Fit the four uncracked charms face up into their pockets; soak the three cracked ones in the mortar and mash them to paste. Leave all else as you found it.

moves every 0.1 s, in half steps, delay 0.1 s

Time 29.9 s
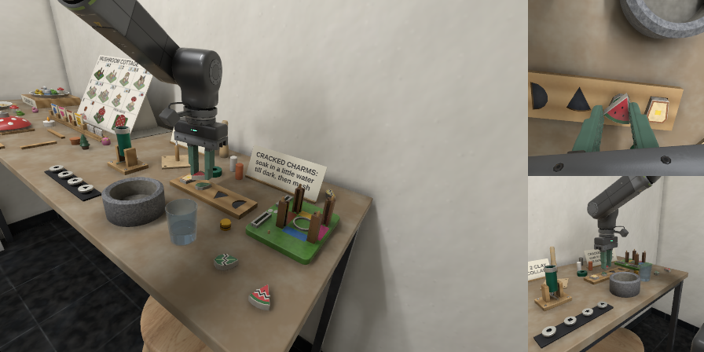C524 R472564386499600500404499528029e433450324

R523506493500474498500
hold
hold
hold
hold
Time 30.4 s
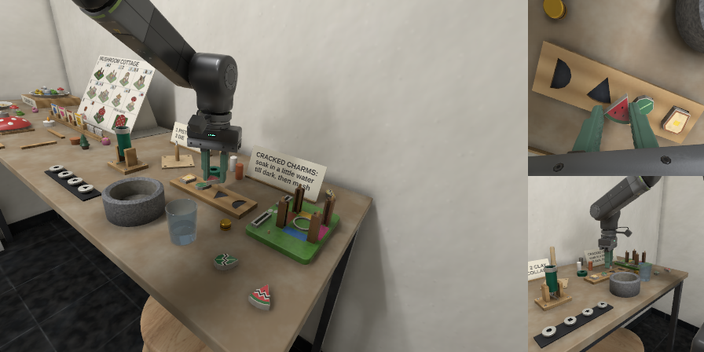C524 R476566385500600500401500512029e434451324

R513504490
R524512481
R525520478
R522522483
R513518490
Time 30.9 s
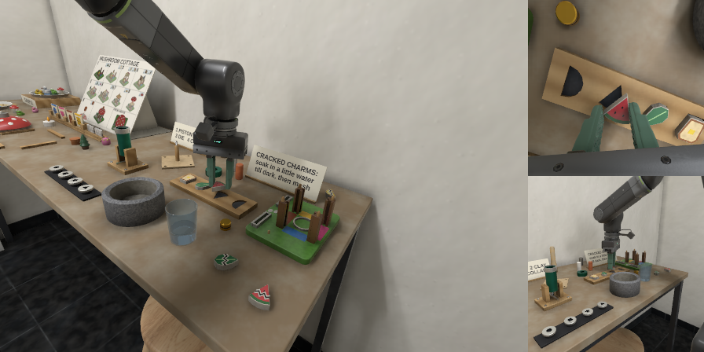C524 R481569382499600500401499513029e437452325

R503512496
R497508496
R498508498
R500508498
R500504498500500500510
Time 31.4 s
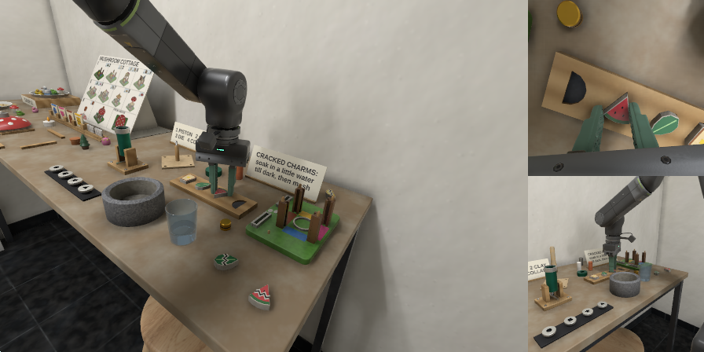C524 R482572381500600500401500512029e438453326

R500502498500500500508
hold
hold
hold
hold
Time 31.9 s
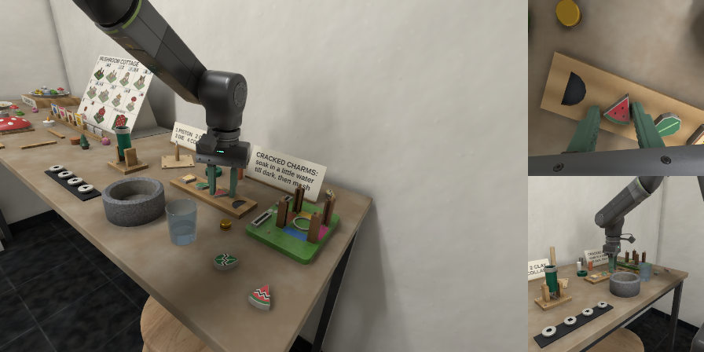C524 R482573381500600500401500512037e439453327

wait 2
R500476498
R502454500
R509438509502508500500
R523432521500516500519
R542422541500524500500
R558418557500530500500
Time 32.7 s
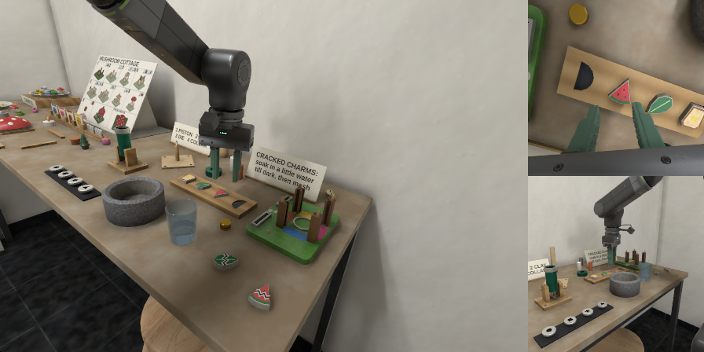C524 R485559385500600500402500520037e438451323

R574432573500534500500
R586456583500534500500
R592482589500534500500
R593502591500532500500
R586524583500532500500
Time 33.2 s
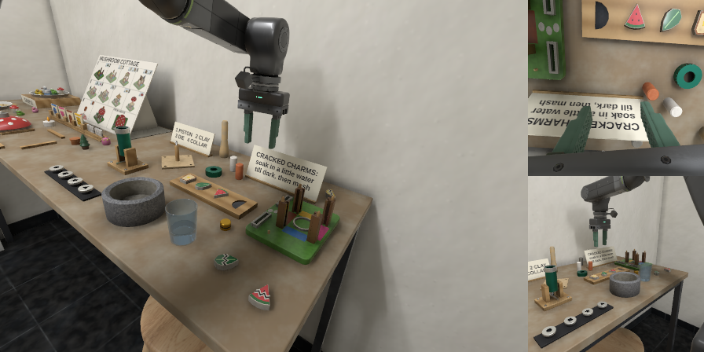C524 R507546406499600500413500549056e451467339

R574542575502530500500
R555552553502526498500
R534550532500520498500
R514530514
R503512504502504500500
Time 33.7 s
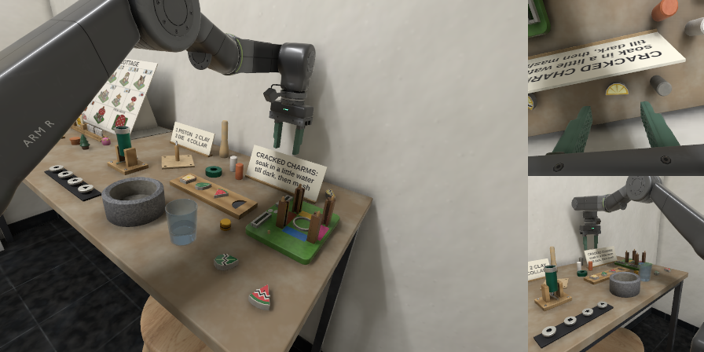C524 R522557421500600499426500568056e461488352

hold
hold
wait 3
R498500500
hold
hold
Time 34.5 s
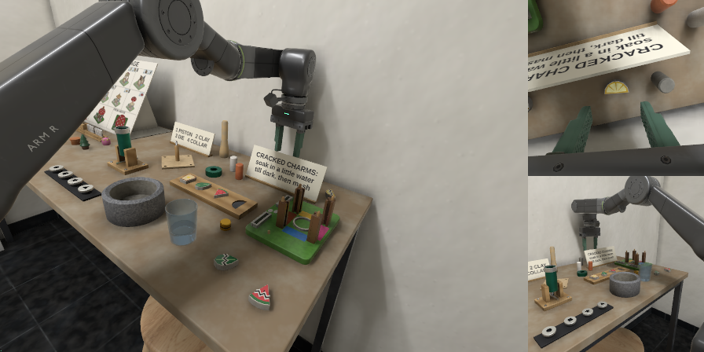C524 R522558421500600500427500568056e461488352

hold
R500520498
R500546498500502500500
R500562498
R500560500
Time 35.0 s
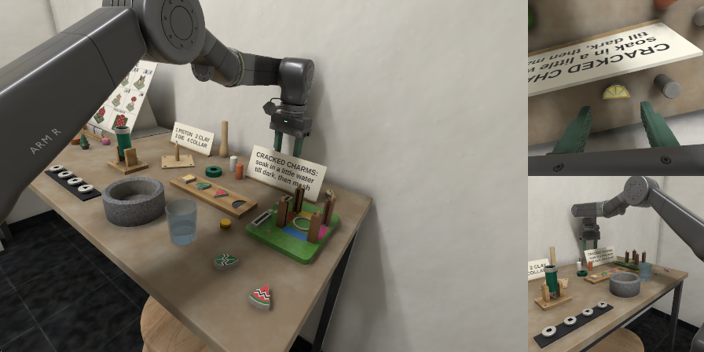C524 R522567421500600500427500569056e462490353

R498548498
R498532498
R498512498
hold
hold
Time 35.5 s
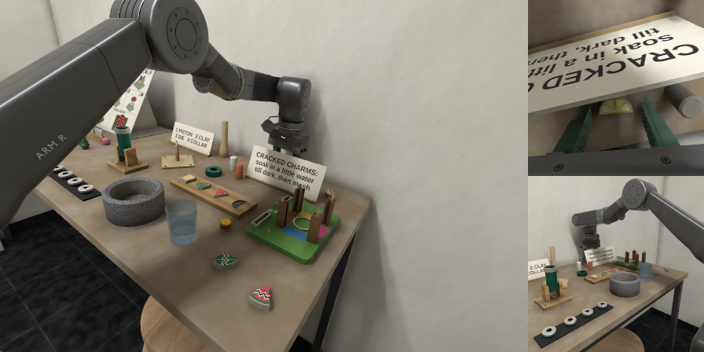C524 R522574421500600500427500569056e462492354

R500498498500500500460
hold
hold
hold
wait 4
R500484498
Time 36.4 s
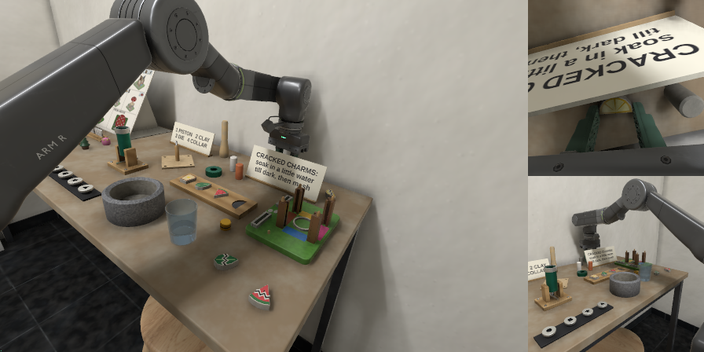C524 R522574421500600500427500569038e462492354

R500468498
R498444498
R497428494500502500500
R494406489500512500500
R491396481500524500500
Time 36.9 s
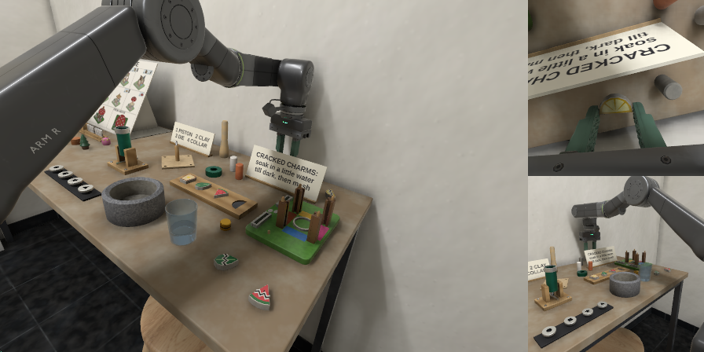C524 R522559420500600500430500571038e461487351

R483412464500538500500
R477440447500550500500
R468468430500560500500
R463486418500564500500
R460496410500564500500
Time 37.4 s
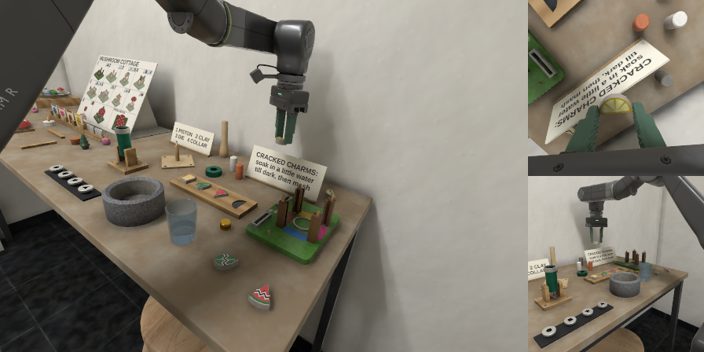C524 R515545406500600501470499595038e454467338

R460498408498566502500
R460498410498566502500
R462500412500566500500
R463508416500564500500
R463520422500560500500
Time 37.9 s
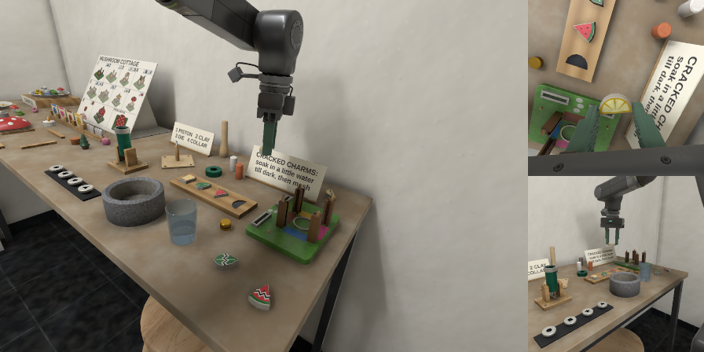C524 R505546382500600501529499596038e445452321

R468550440500550500500
R474574457500538500500
R483584476498522500500
R489574489500510500500
R493544495
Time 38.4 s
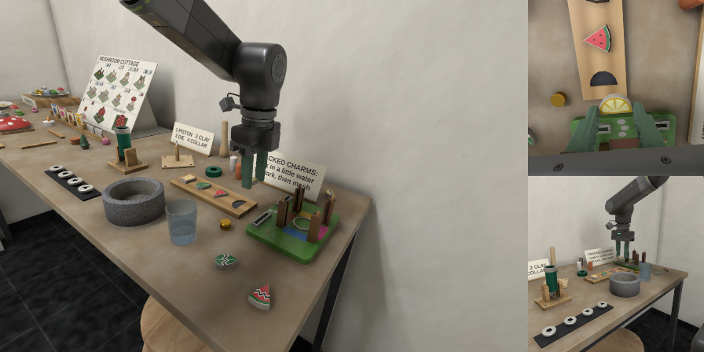C524 R499564373500600500556500583038e445451320

hold
R498498498
hold
R496500501
R486506498
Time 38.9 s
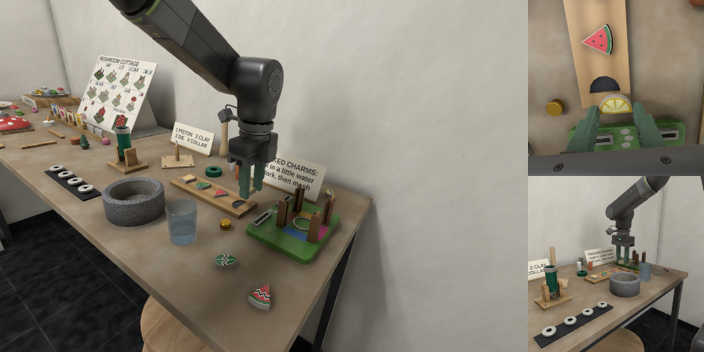C524 R499565372500600501556499583038e445452320

R475514495500498500500
R475520495
R481520496
R490516497
R496512499
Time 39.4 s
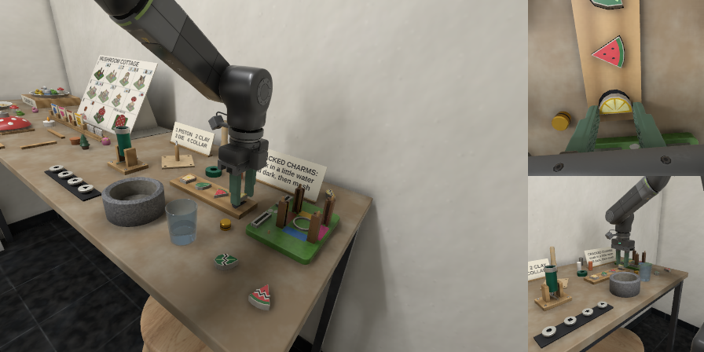C524 R494570372500600500556499583038e443452321

R500508498
R500508498
R500506498
R498504500500500500510
R498502500500500500509
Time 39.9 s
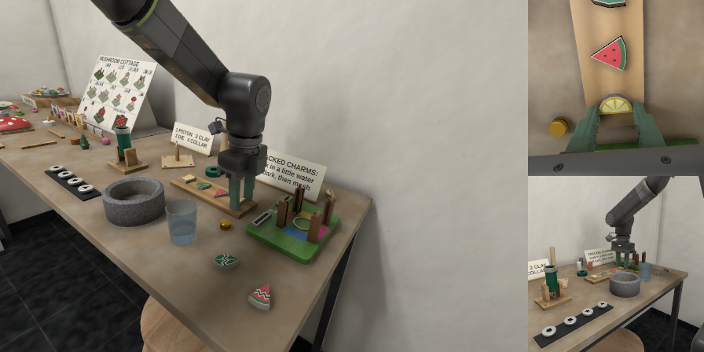C524 R494572372500600500556500583038e444453322

hold
R500500498
hold
hold
hold
hold
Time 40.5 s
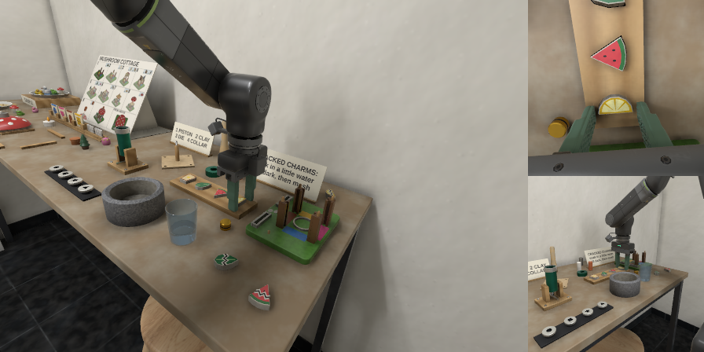C524 R494573372500600500556500583047e444453323

hold
R498476498
R498454498
R502438500
R506432501500498500509
R517424506500492500500
R532424512500488500500
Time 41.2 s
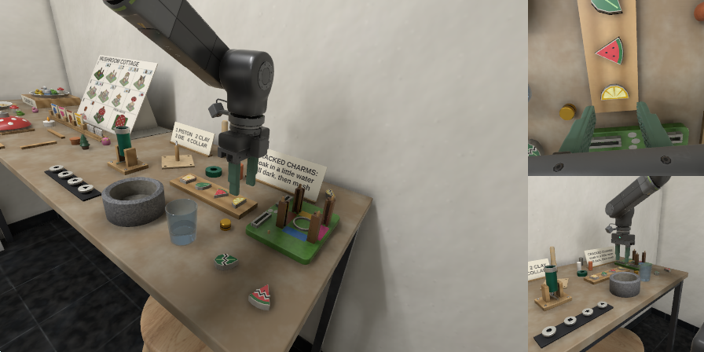C524 R495559372500600501555499584047e441448316

R557444521500482500500
R578468528500478500500
R596488536500474500500
R606496540500472500500
R610500542500470500500
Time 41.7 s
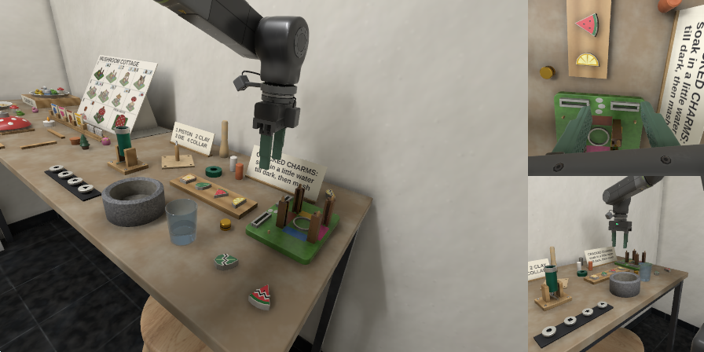C524 R514549380500600501537500593056e452456323

R610500542500470498500
R608498540500472498500
R606500540500472500500
R596512536500474500500
R579522530502478498500
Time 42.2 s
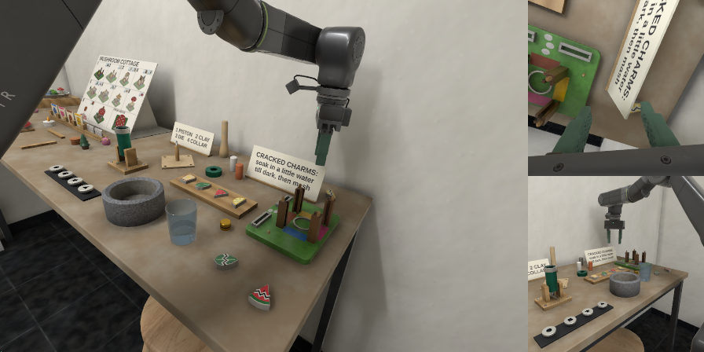C524 R543549391499600500511500599056e472479336

R551530519502484498500
R528532510502490498500
R511522505500494498500
hold
hold
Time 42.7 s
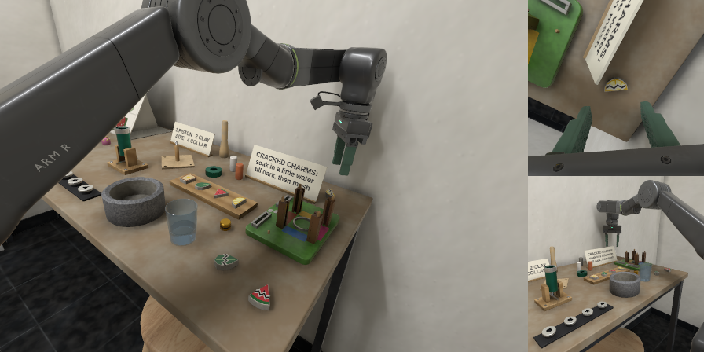C524 R553556395500600500500500600056e478490340

hold
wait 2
R496516499
R496536499
R496552501
R498556500502500502500
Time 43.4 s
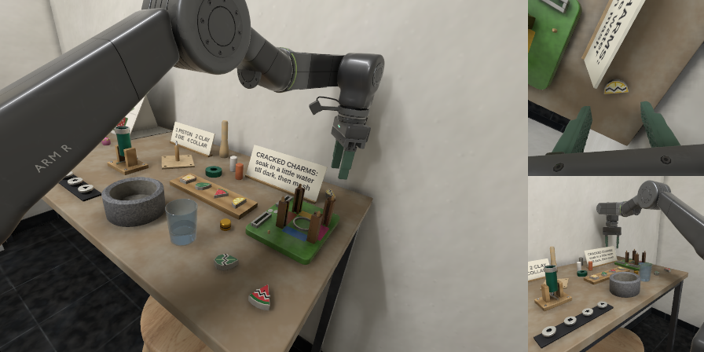C524 R553561395500600500500500600056e479491341

R498556498
R498548498
R498536500500500498500
R498522500
R498510498
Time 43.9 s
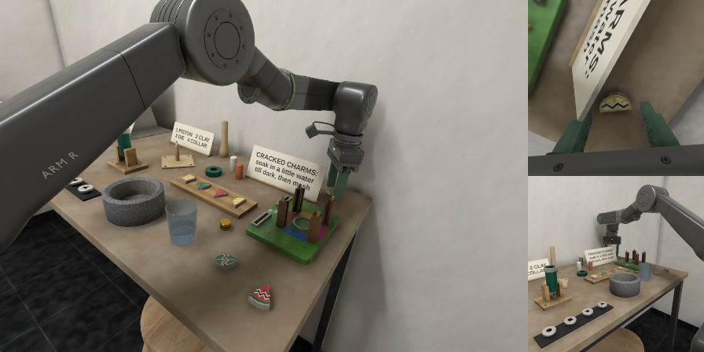C524 R553574395500600500500500600056e480494342

hold
hold
R498498500500500500460
R498498500500500500460
R498498498500500500460
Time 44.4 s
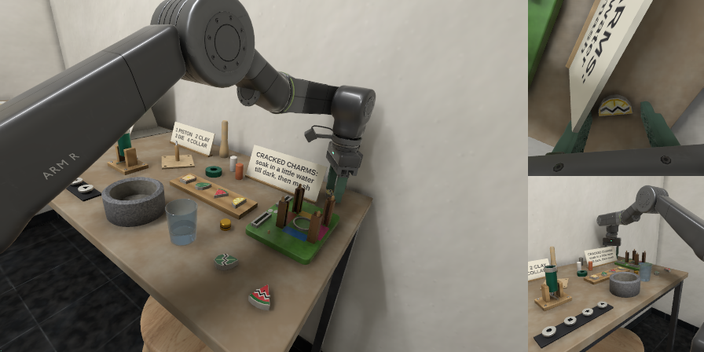C524 R553575395500600500500500600055e480494342

R498498498500500500460
hold
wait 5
R500484498
R500468498
R498444498
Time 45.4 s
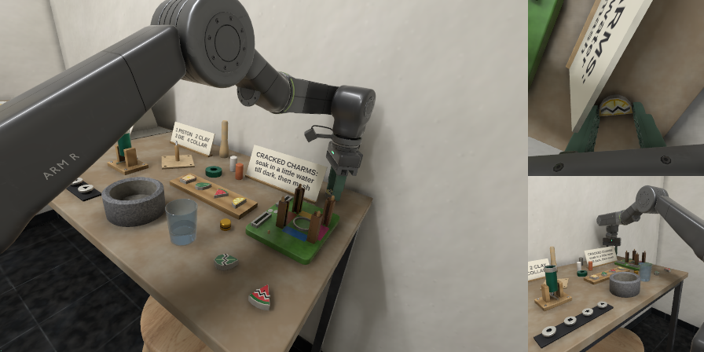C524 R553573395500600500500500600038e479493342

R496426499
R492398497
R485382496
R469386492500496500500
R450408484500494500500
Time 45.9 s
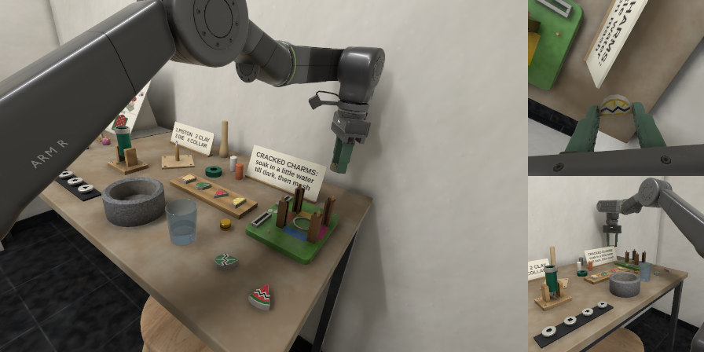C524 R551549394500600500500500600038e475484338

R420438476500494500500
R395466469500494500500
R381486467500492500500
R378494466500492500500
R376498466498492502500
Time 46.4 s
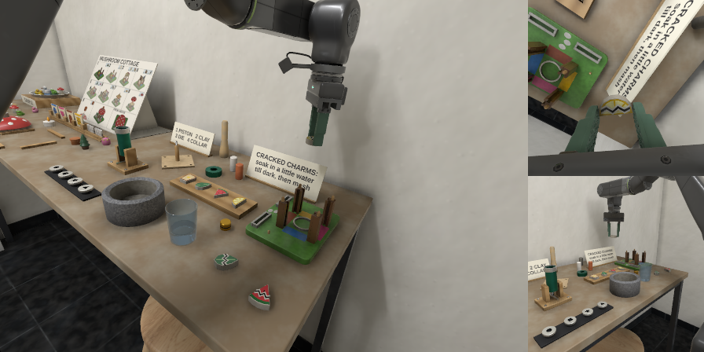C524 R527538387501600501493499600038e455459326

R374498464498492502500
R374500464500492500500
R372498462500492500500
R374498464500492502500
R376498464500492502500
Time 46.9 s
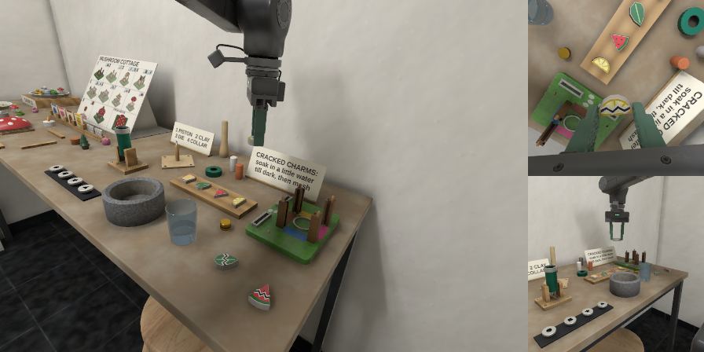C524 R493538378501600500486500599038e434445311

R376498466498494502500
R376498466498494500500
R376500464500492500500
R374500462500492502500
R380508465500492502500
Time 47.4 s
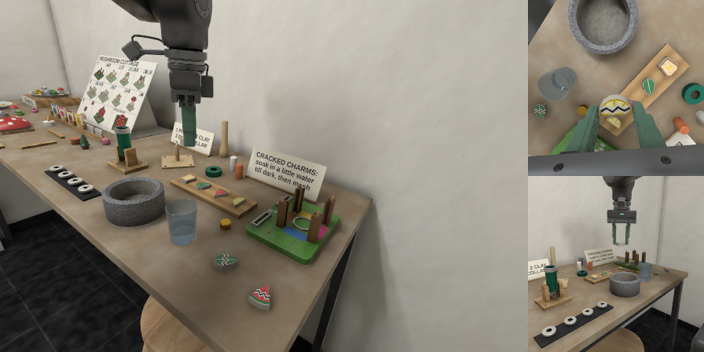C524 R460538369501600500479500598038e419438294

R393522472500492502500
R418552478500494502500
R446578485
R471586492
R488574498500498500500
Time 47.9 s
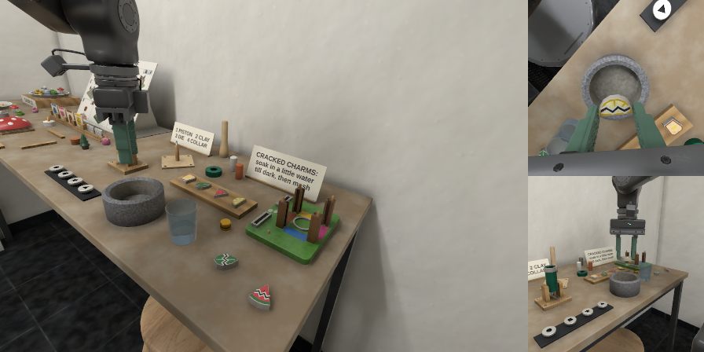C524 R438551363500600500474500597038e415437293

R498544498
hold
R500500498
hold
R500502500
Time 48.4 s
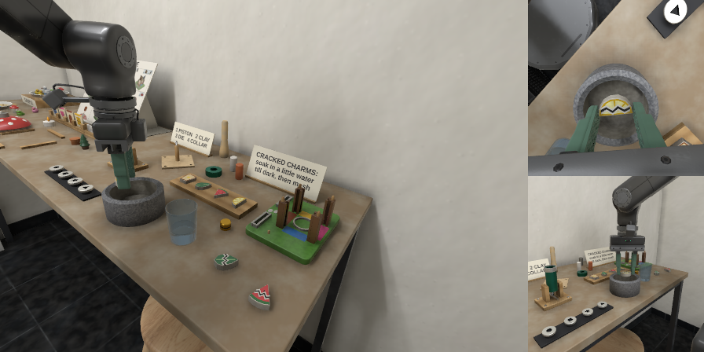C524 R437559363500600500474500596038e415438297

R502514498
R502528498
R502538498
R502538500
R500530500
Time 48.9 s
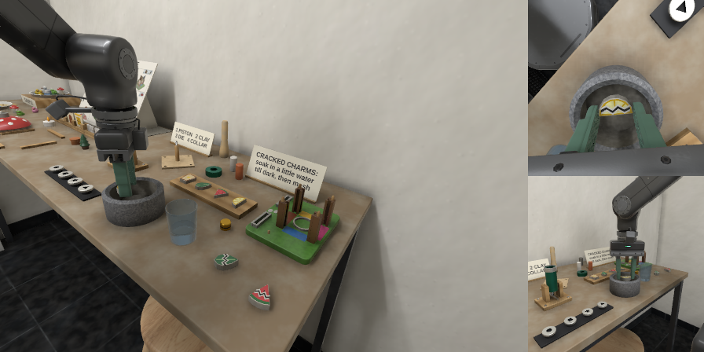C524 R437565363500600500474500596038e416440303

R500520498500500500510
R500510498500500500506
hold
hold
hold
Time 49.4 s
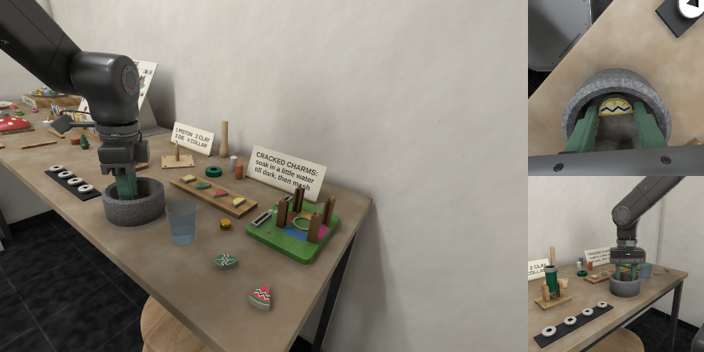C524 R437569363500600500474500596045e416441306

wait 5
R502500498
hold
hold
hold
R500486500
R500472500
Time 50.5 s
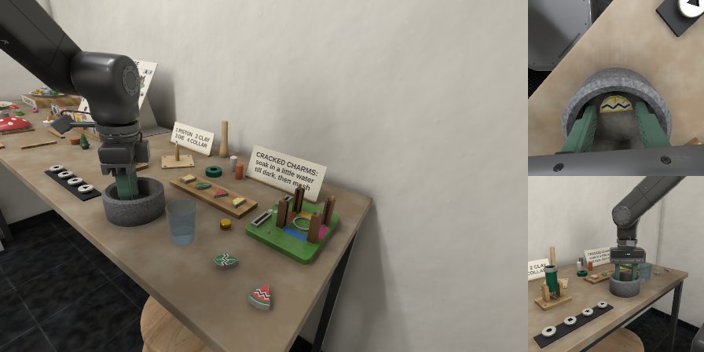C524 R437569362500600500474500596044e416440305

R500458498
R503452496500502500500
R515454490499506496500
R530460482499510490496
R556466462498514484500
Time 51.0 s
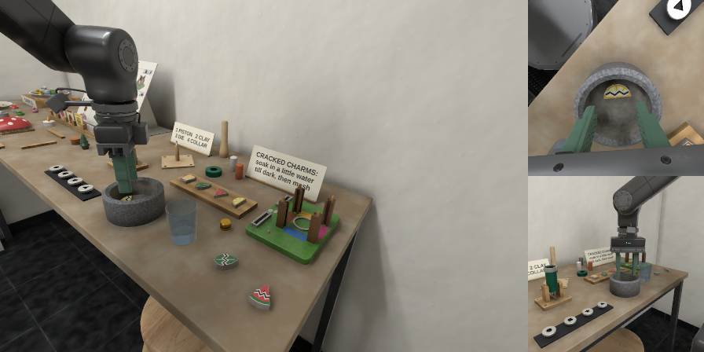C524 R440558361502600500476501597044e415438295

R579472445497520478500
R598480435499524474500
R606490430498526472500
R607498427500526470500
R607506427500524470500
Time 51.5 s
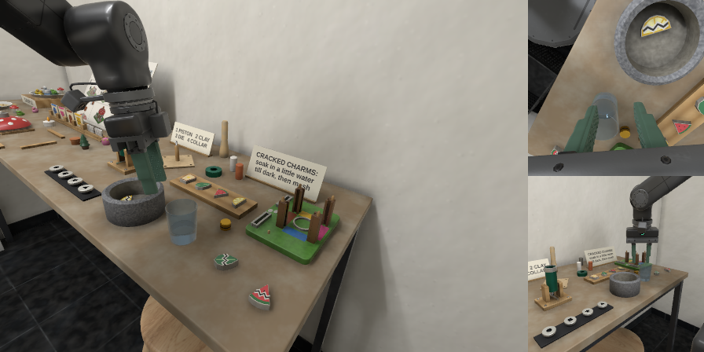C524 R463553346522597496497505600040e417436286

R602518430502524471500
R595530437502524471500
R575538454503520475500
R553542471504514481500
R526528484
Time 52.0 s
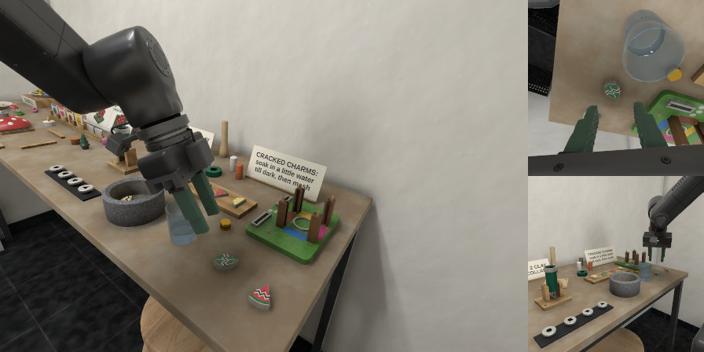C524 R486559331543590491518501598040e424437292

R507510493499502496500
hold
R498500500500500498500
hold
hold
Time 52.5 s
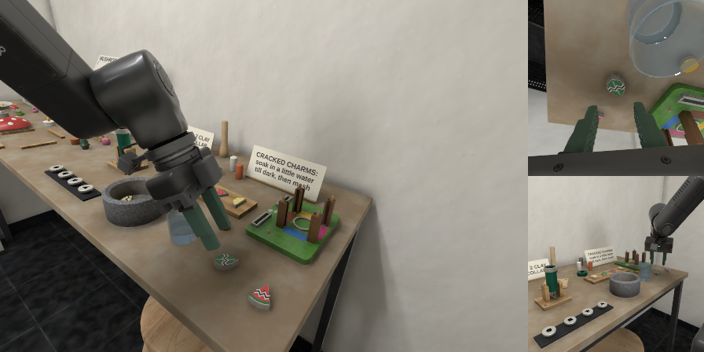C524 R488562330546588491520500598040e425438293

R506518499
R512538498500502500500
R516546498
R514544496
R510534497
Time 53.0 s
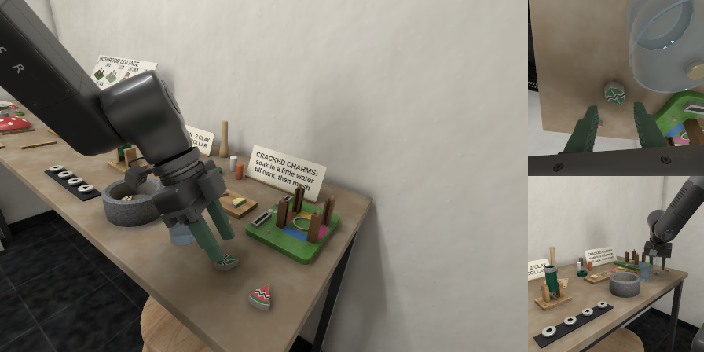C524 R491569329546588490521500598040e432441302

R506524497
hold
R500502498
hold
R500500500500500500479
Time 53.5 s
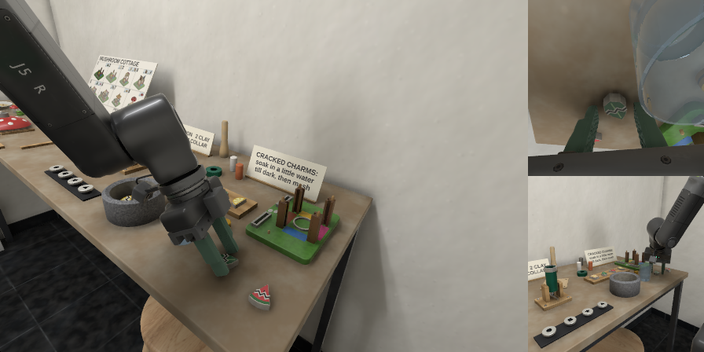C524 R492574329546588490521500598040e435442304

hold
hold
hold
hold
hold
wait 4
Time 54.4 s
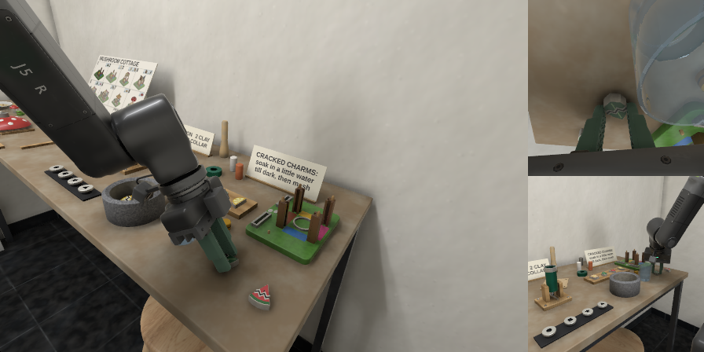C524 R492574329546588490521500598024e435442304

hold
R498498498500500500495
hold
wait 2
R500486500
R500470500
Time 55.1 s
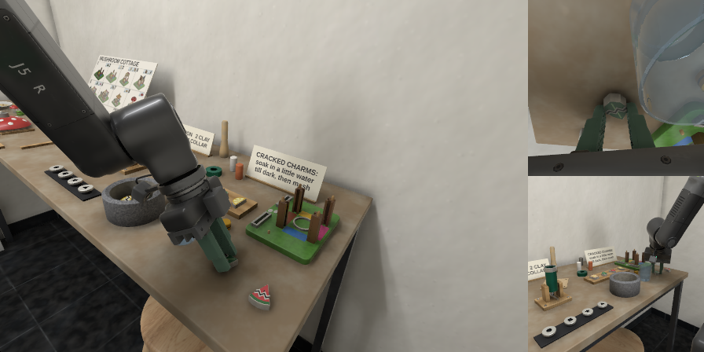C524 R492573329546588490521500598024e434442303

R494452503500496500500
R487438510500488500500
R469428524500474500500
R451428539500464500500
R430444554500456500500
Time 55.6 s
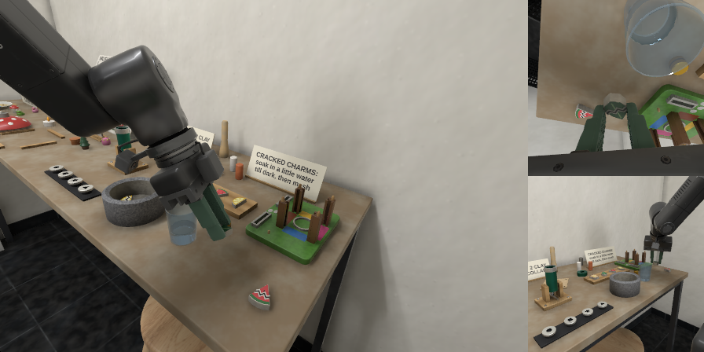C524 R486557334547588498504500600024e421437288

R416464566500450500500
R407482573500448500500
R403494573500446502500
R401502576500446502500
R403506573500448502500
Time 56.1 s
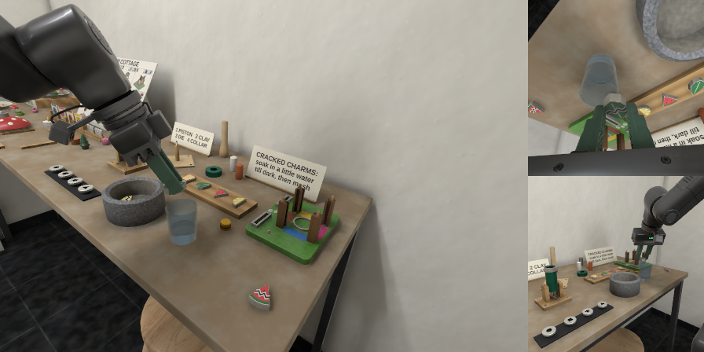C524 R462551353543588520458501591024e414436281

R408512569502452502500
R421520559502456502500
R445528542500468502500
R467528525500480502500
R485518510500490500500
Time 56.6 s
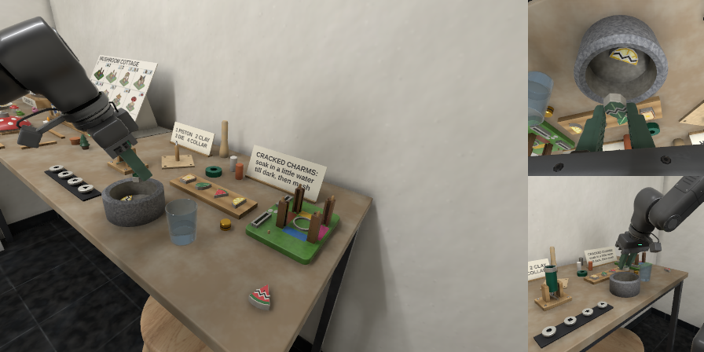C524 R444556366534588533430500572024e413436288

R496506503500496500500
hold
hold
R502518500
R502536500
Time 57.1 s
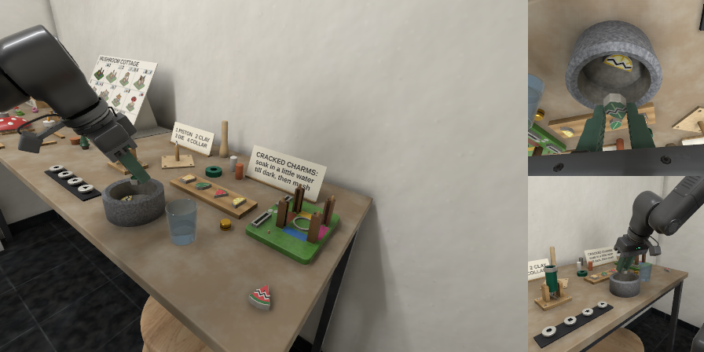C524 R443559366533588533429500570024e413437290

R502548500
R500546500
R500538498
R500526498502500500510
R500514498502500500506
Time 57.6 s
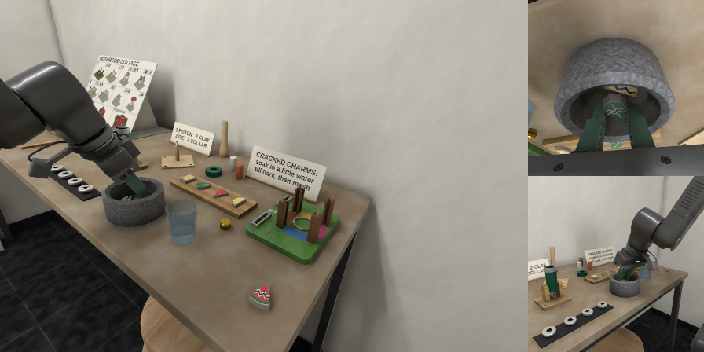C524 R443569367533588533429500571024e415439302

R500504498500500502500
hold
hold
hold
hold
